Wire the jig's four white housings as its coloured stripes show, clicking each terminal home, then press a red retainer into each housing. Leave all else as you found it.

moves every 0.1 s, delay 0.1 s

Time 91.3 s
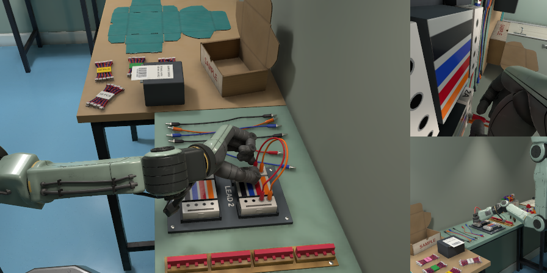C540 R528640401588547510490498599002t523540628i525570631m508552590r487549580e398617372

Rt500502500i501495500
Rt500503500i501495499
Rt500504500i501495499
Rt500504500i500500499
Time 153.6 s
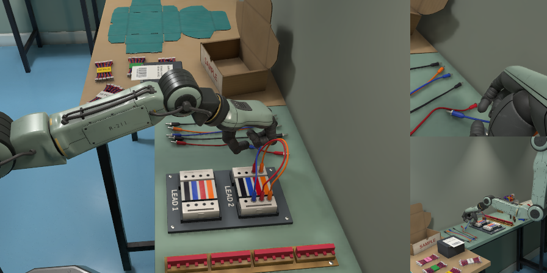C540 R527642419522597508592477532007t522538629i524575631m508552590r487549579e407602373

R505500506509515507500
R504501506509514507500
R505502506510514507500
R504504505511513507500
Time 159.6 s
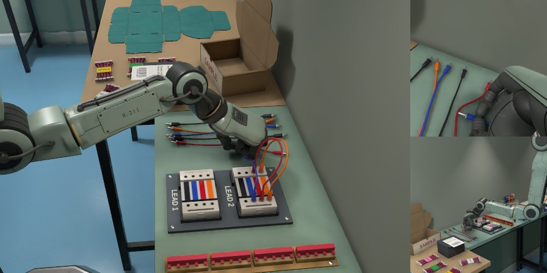C540 R522652427502598521599500488000t522544629i525565631m508553576r487551568e413602377

R500490500
R500487500
R500486500
R501486500
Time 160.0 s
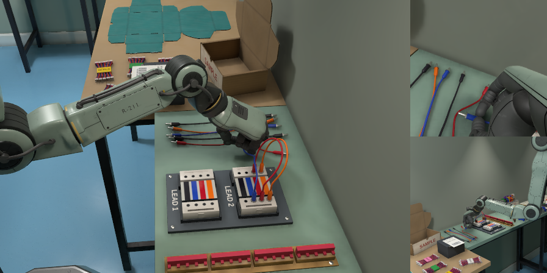C540 R522647427503598521599500488000t522544629i525565631m508553576r487551568e413602377

R500490500
R500494500
hold
hold
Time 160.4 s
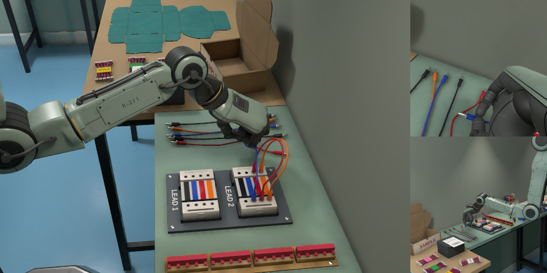C540 R522643427503598521599500488000t522544629i525565631m508553576r487551568e414602377

R500500500
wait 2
R498503499503498500500
R496506498506495500500
R493507498508493500500
R493507498509492500500
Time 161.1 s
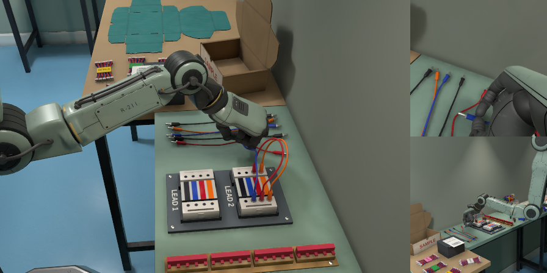C540 R521645427501597525600501492000t522544629i525565631m508553576r487551568e412602376

R494510498509493499500
R496512498507495499500
R497510499504497500500
R499506500
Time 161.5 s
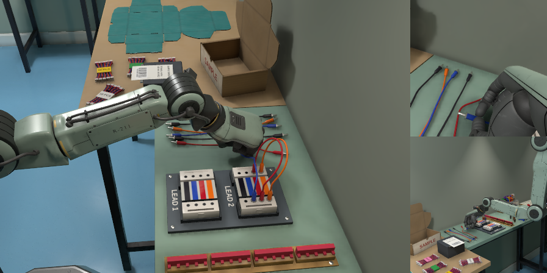C540 R519649426499593537600500503000t522544629i525565631m508553576r487551568e407602373

hold
R500500500
hold
hold
R500501500500499500500
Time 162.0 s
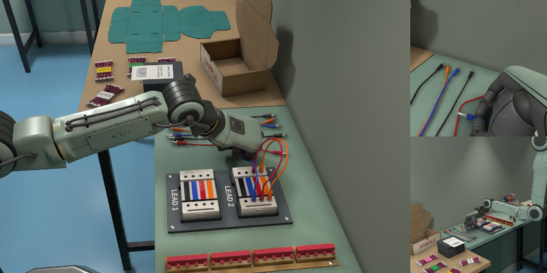C540 R518650426498592538600500504000t522544629i525565631m508553576r487551568e407602373

R500503500
R500504500
R500504500
R500504500
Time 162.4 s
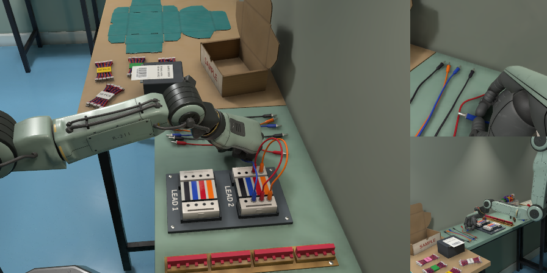C540 R518651426498592538600500504000t522544629i525565631m508553576r487551568e407602373

R500504500
R500504500
R500503500
R500502500
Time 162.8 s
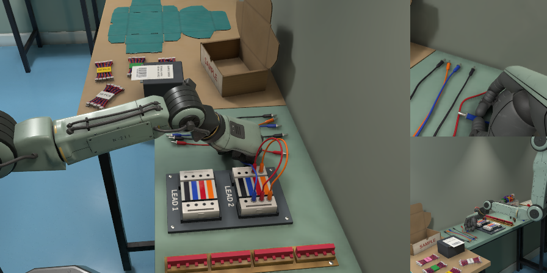C540 R518653426498592538600500504000t522543629i525565631m508553576r487551568e407602373

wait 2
Ri501496498m500501501r500501501
R500501500t500501499i500502499m500500506r500499505
Rt500496500i499508500m500498509r500497508
R500500500t500495500i499509500m500498510r500497509
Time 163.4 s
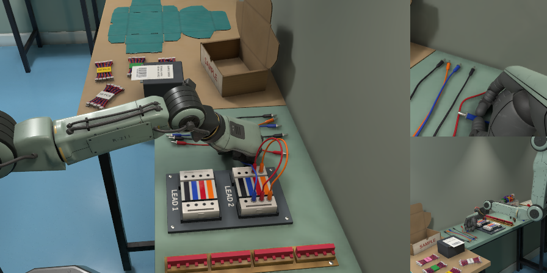C540 R518653426498592538600500504000t522543628i525567630m508553581r487549572e408602373

R500494500500498500500t500494501i499508501m499500508r500499507
R499489500499497501500t500497500r500500505
R497486503498495500500t500499500
R494485505498494499500r500500501
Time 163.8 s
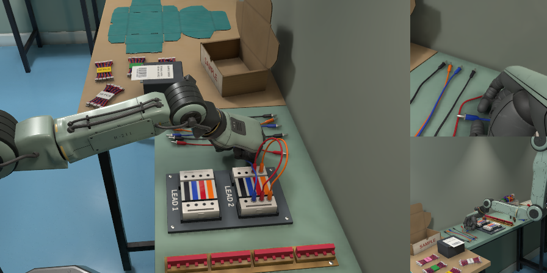C540 R518649427496593536600501509006t522538628i524575631m508552589r487548580e408602373

R496485497498495498500m500500501
R500488488499496498500
R503497486502498500500
R504507489505501502500
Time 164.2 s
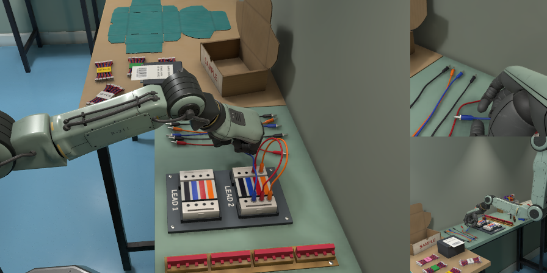C540 R517645423496593536599499515006t522538629i524575631m508552590r487548580e407602373

R503510494505502502500
R501508499504501501500
hold
hold
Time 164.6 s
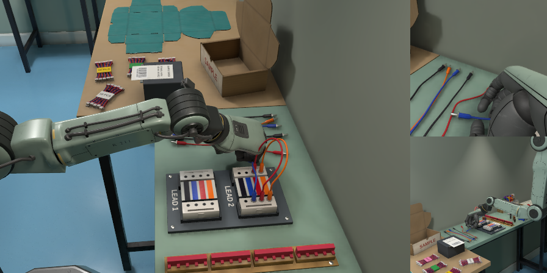C540 R518648422495591541599500513006t522538629i524575631m508552590r487548580e408602373

hold
hold
R500501501
R500501503500499501500
R501501505
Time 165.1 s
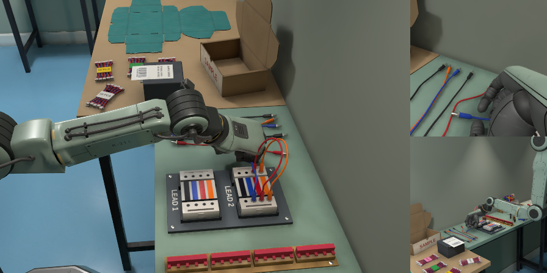C540 R518648423494591541599500514006t522538629i524575631m508552590r487548580e408602373

R501501506500499500500
R500502506
R500502505500498500500
R501502505
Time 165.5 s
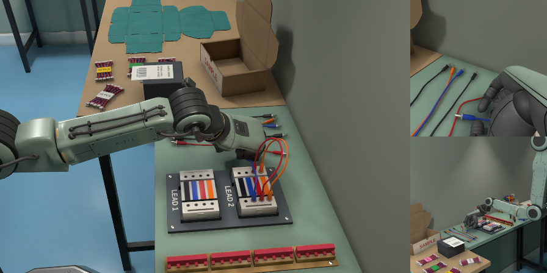C540 R518649425493591541599500515006t522538629i524575631m508552590r487548580e409602373

R501502505500499500500
R501501505500499500500
R501501505500499500500
R500501506500499500500
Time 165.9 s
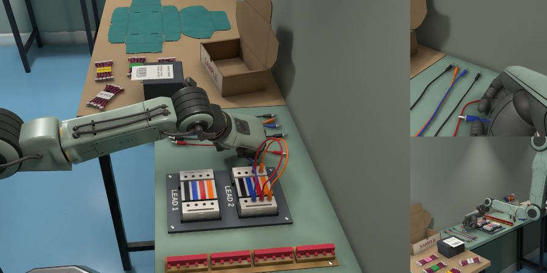C540 R518650427492591541598501517006t522538629i524575631m508552590r487548580e410602374

R500501506500498500500
R500503503
R500505501
R500506500
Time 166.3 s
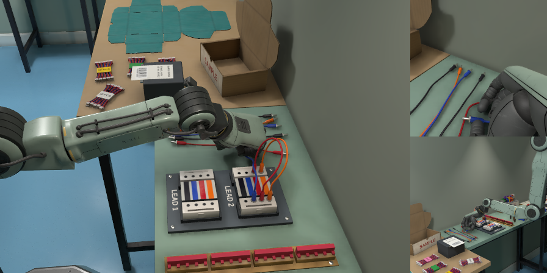C540 R518651429492591540598501519006t522538629i524575631m508552590r487548580e411602374

R500505500
R500505500
R500504500
R500503500
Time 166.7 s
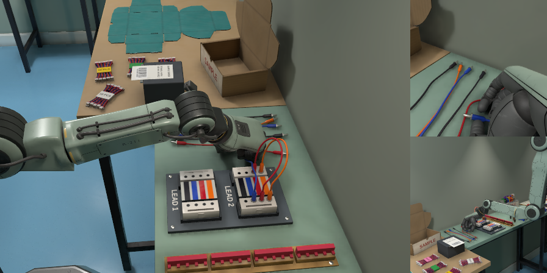C540 R518653429491591540598501519006t522538629i524575631m508552590r487548580e411602374

R500503500
R500503500
R500504500
R500505500
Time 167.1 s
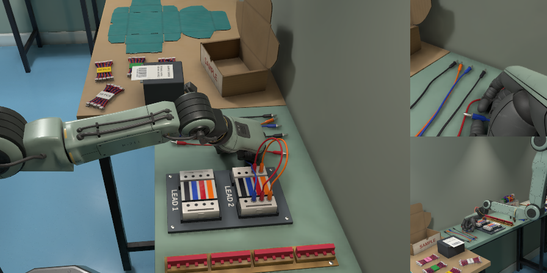C540 R519654429492591541598500519006t523538628i524575631m508552590r487548580e411602374

R500500500i499500500
Rt499500501
hold
hold
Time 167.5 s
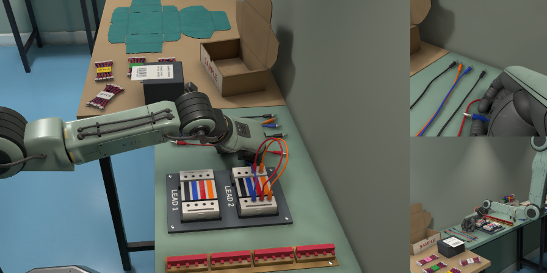C540 R519654429492591540598501519006t522538628i524575630m508552590r487548580e412602374

hold
hold
Rt500502500i501497500
Rt500504500i501495500
R499501500
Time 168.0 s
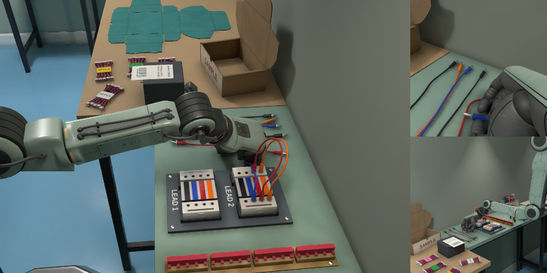C540 R519653429491591540598501519004t522539628i524574631m508552590r487548580e412602374

Rt500503500i500495500
Rt499502500i500495500
Rt499502500i500495500
Rt500503500i501495500
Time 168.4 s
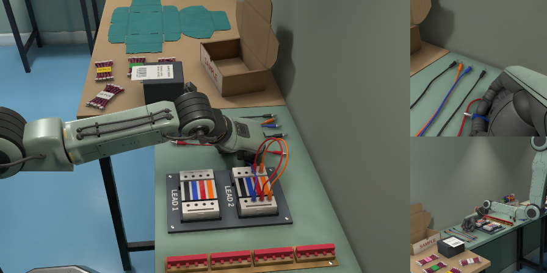C540 R518654429492591540598501519000t522543628i524568631m508552590r487548580e411602374

Rt500499500i500499499
Rt500503499i500496498m500500498r500500498
Rt501505498i501494497m500500496r500500496
hold
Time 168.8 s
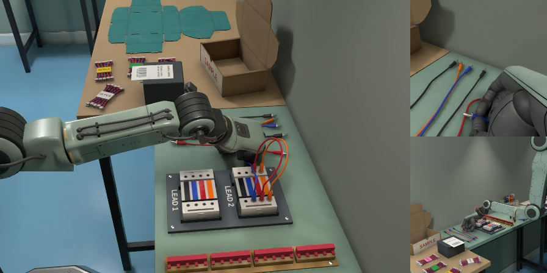C540 R518654429492591540598501519000t522543628i525565630m508552588r487548578e411602374

Rm500500496r500500496
Rm500500496r500500497
Rt500505498r500500497
Rm500500496r500501497
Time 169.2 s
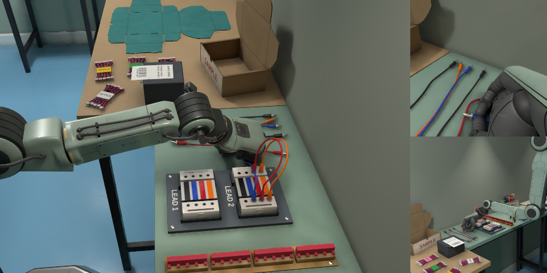C540 R518654429492591540598501519000t523544628i525565630m508552583r487548574e411602374

hold
Rm500500496r500501497
hold
Rm500500497r500501497
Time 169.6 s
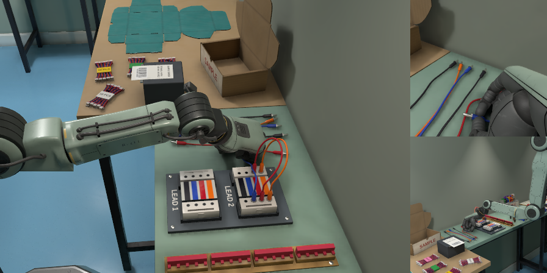C540 R518654429492591540598501519000t522544628i525565630m508553579r487549570e411602374

Rm500501497
hold
R500500500r500502499
R500497500
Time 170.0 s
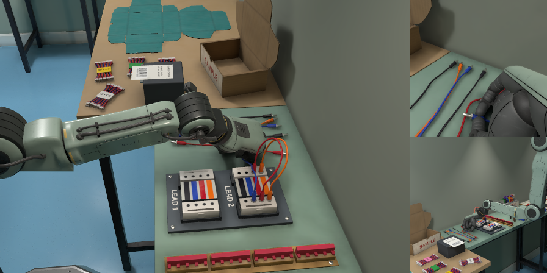C540 R518653429492591540598501519000t522544628i525565630m508553576r487550568e411602374

R500494500t500503498i500497498
R501490500t500502499i500499499m500500502r500499501
R500487500m500500503r500498503
R500485500m500500504
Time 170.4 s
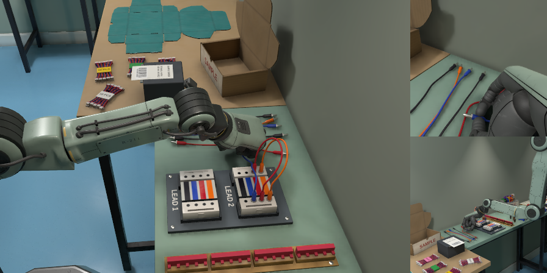C540 R518649429492591540598501519000t522543628i525565630m508553577r487551569e411602374

R500487500m500500503r500499503
R501490500
R500495500
R500498500m500499502r500500501
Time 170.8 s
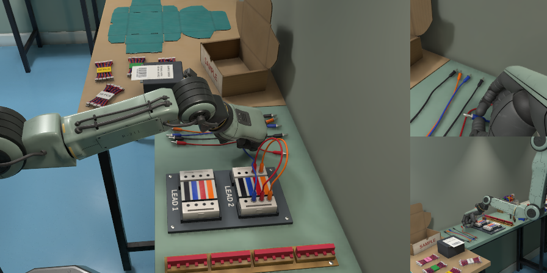C540 R519645429492591540598501519000t522543628i525565630m508553580r487550572e412602374

hold
hold
R500495500497498498500
R500489501493495496500t501504499i501496499m500501499
R500485502490492495500i501496498m500501498r500501498
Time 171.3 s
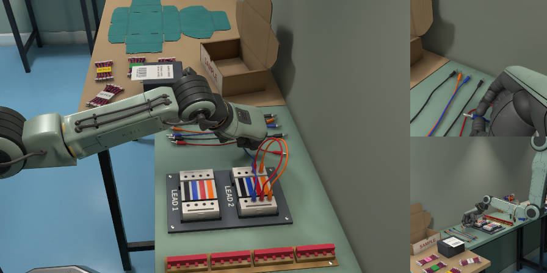C540 R518644429492592539598500520000t522544628i525565630m508552582r487550572e412602374

R499483502489491494500t501504498m500501497r500501497
R499483501489490493500m500501497
R499484501489489492500t500504498
R499485501489489492500r500500499
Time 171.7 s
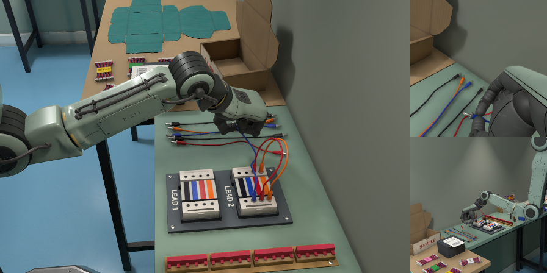C540 R518637429497597522594495534000t523544629i525565631m508554579r487551570e413602375

R499485501489489491500
R499487500490488491500
R499489499491488491500
R499490499492488491500
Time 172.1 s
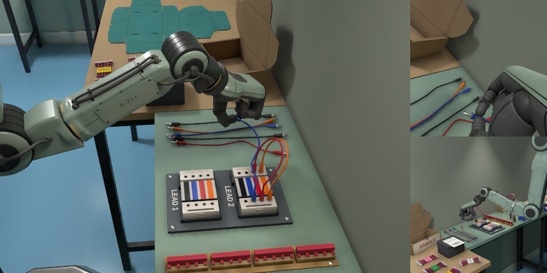C540 R518631429509599506585489551000t522544629i525565631m508554578r487551569e413602376

R499491499493488490500
R499493497493488490500
R498495495493487491500t501505498i501495498m500500499
R498496493493487490500t501504498i501496498
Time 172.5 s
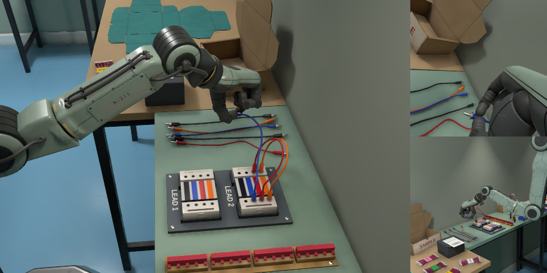C540 R519627427523597497572484567000t522544629i525565631m508554578r487551569e411602375

R499497491493488490500
R499500489493488490500t500505498i500495498m500500499r500501499
R499501488494487490500t500504498i500496498
R499502487494487490500t500505498i500495498
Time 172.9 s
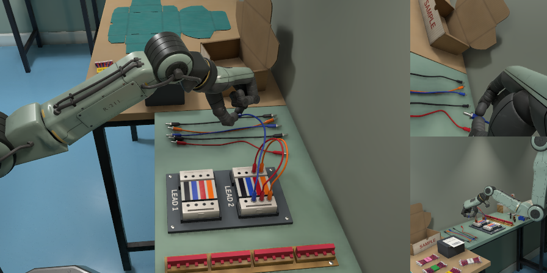C540 R519626423539592493555483582000t523544629i525565631m508554577r487551569e406602373

R499503486494487490500
R500504484494487489500t501504498i501496498
R500506483494488489500
R500507483495487490500
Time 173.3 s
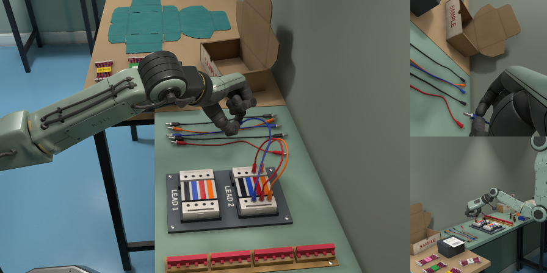C540 R519626417555583495534483593000t522544629i525565631m508554576r487552568e400602371

R500507483495487490500
R501508483495487489500
R502509483496487489500
R503509483496487489500
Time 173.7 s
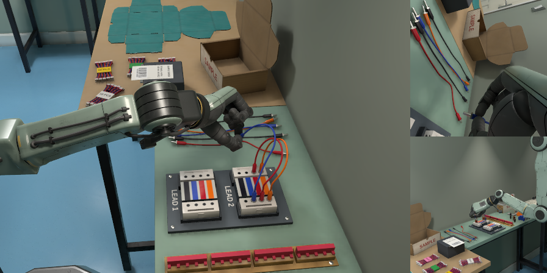C540 R520629410568573502512487598000t523544629i525565631m508554576r487552568e396602371

R504510484496487489500
R505511486497487490500
R505510487497488492500
R504507490498491494500
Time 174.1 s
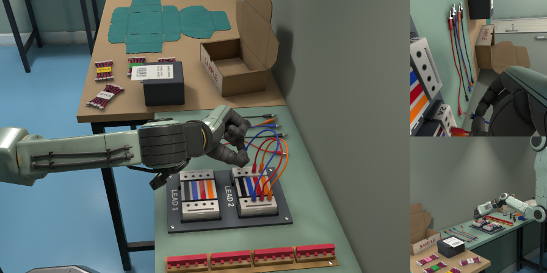C540 R522633403578561513490491599000t523544629i525565631m508554576r487552568e398602372

R503505494499495496500
R502503498499498498500
hold
hold
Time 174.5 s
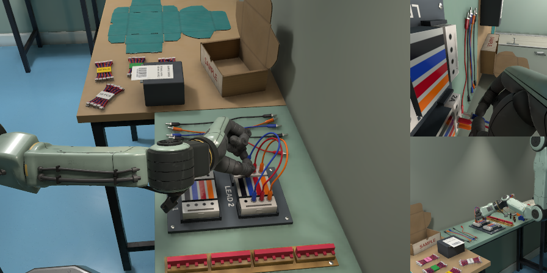C540 R523635401581556520480494598000t523544629i525565631m508554576r487552568e401602372

hold
R500501500500500495500
R500503501501500489500
R500504501502501488500
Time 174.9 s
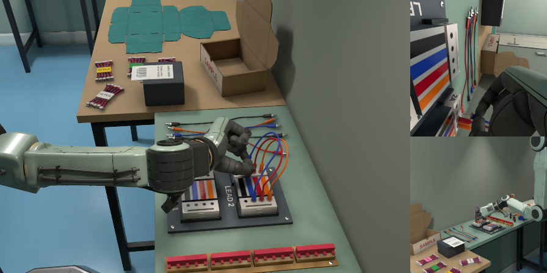C540 R524635401582553520480495598000t523544629i525565631m508554576r487552568e400602372

R500504501503501489500
R500504500502500493500
R500504500500500497500
R500505500
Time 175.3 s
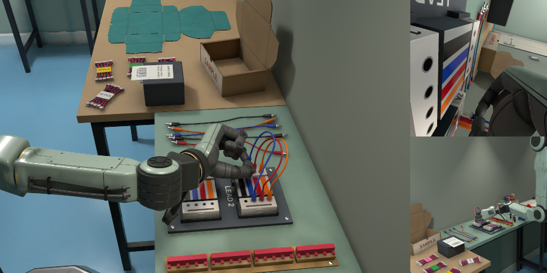C540 R524637401590539521480495598000t523544629i525565631m508554576r487552568e397602372

R500505500
R498504499
R497503499
R497503499
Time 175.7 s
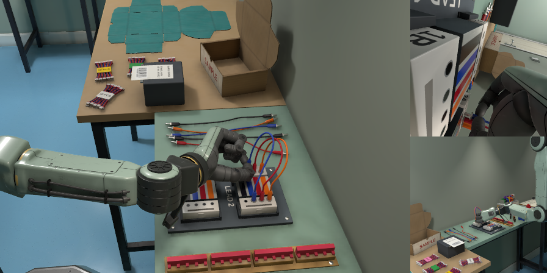C540 R524638401590539520480495598000t523544629i525565631m508554576r487552568e396602373

Rt501505498i501495497
Rt501506497i501494496
Rt501507497i501493496
Rt501510496i501491495
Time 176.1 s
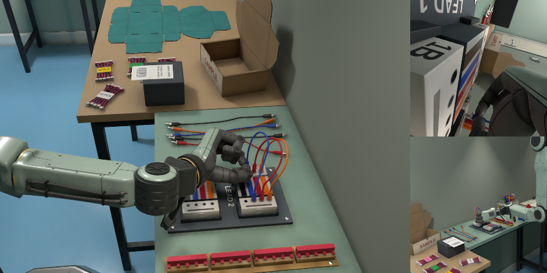C540 R523639401590539520480495598000t523544629i525565631m508554576r487552568e396602373

R500503500t502516492i503486491m500500501r500499501
R500505500t503520489i504482487
R500508500i504481487m501500500r499500500
R500510501t503520488i504480486m500500499r500501499
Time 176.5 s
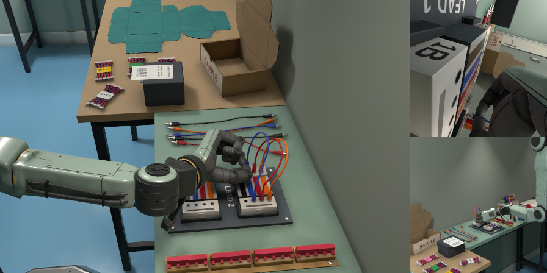C540 R523640401590538520480495598000t522545629i525565631m508554577r487551569e396602373

R499511500
R499513500t504519489i504480486
R499513500
R499516501
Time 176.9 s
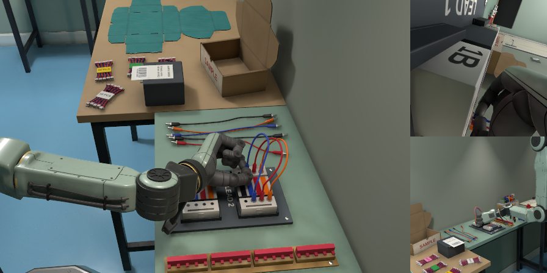C540 R523642401590538520480495598000t521546628i525565631m508554576r487552568e397602372

R499517501
R499518501
R499515501
R499510501
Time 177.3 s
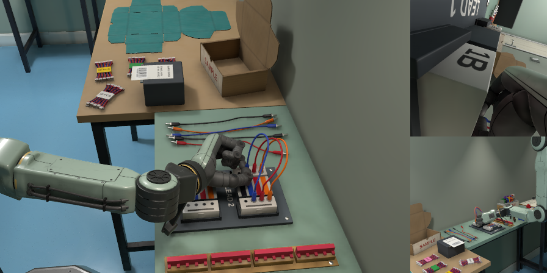C540 R523642401591537520480495598000t520546628i525565631m508554576r487552568e397602372

R499507501
R499505501
R499504501
hold
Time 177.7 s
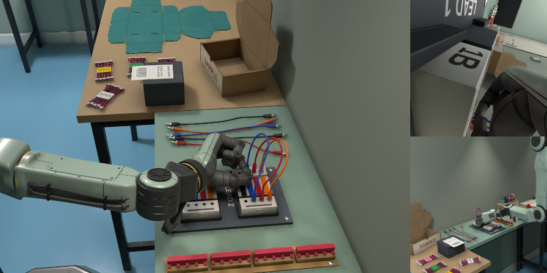C540 R523642401590539520480495598000t520546628i525565631m508554576r487552568e397602372

hold
R499503500t502510495i502489494
R499502500t499500500i500499500
Rt500499500i500501500
R499501500t500499500
R494496499500501503500t500499500i500501500
